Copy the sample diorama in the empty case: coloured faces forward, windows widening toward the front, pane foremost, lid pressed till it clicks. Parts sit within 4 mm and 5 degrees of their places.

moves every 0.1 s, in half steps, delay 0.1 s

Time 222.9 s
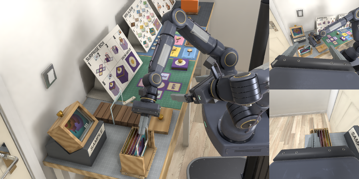C538 R489728463474558423405500531001e533654570 L530654446443546568575496566110e627634451

R502550501
R504534502500500500510
R504516502500500500507
R502504501
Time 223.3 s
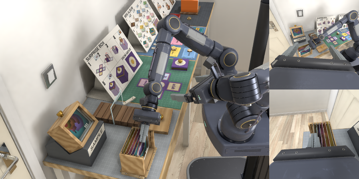C538 R490736463474558423405500531001e529659569 L530654446443546568575496566110e627634451

hold
hold
hold
hold
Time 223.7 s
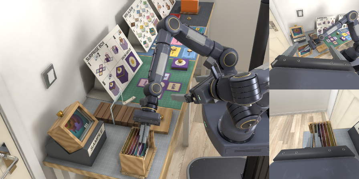C538 R490736463475558422405500531005e528659569 L530654446443546568575496566110e627634451

hold
hold
R501480503
R500462504500500500515
R494452519
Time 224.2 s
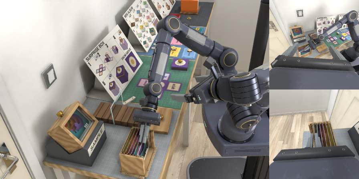C538 R490734463475558422405500531005e530657570 L530654446443546568575496566110e627634451

R487456538e514484540
R476474568
R466492592
R460500601
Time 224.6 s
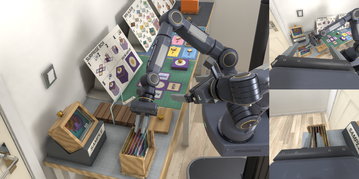C538 R485727473475558423405500531020e532656583 L530654446443546568575496566110e627635451

R461502599
R463502599
R461500599497500501500
R460500601
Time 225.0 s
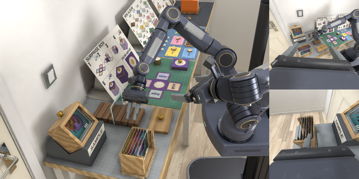C538 R476727495474558422405500531020e533661601 L530654446443546568575496566110e627635451

R461502599
R460502601e513530562
R461502599e513530557
R463502595e513526547
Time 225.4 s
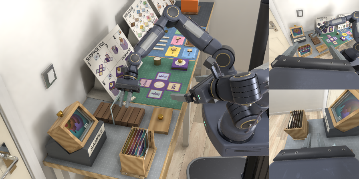C538 R467728517474557422405500531020e536667614 L530654446443546568575496566110e627634451

R463502589e513524538
R468506578e507524529
R477510562e503522523
R487516536
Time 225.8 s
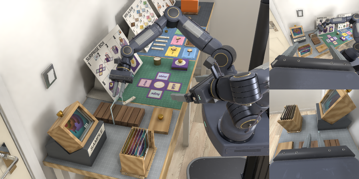C538 R459729535474557422405500531020e538672621 L530654446443546568575496566110e627634451

R494520519
R500512506500502500500
hold
hold
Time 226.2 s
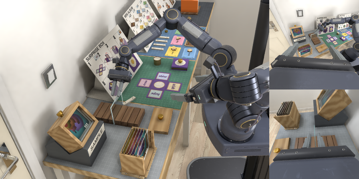C538 R458732539474557422405500532020e537674622 L530654446443546568575496566110e627634451

R501514498
R501526498
R503526499
R504518500
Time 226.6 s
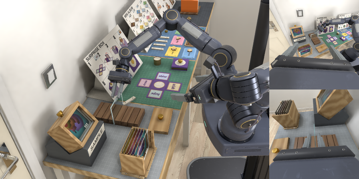C538 R458736539474557422405500532020e536677623 L530654446443546568575496566110e627634451

R503510499
R502502501
hold
R502498501500500500480
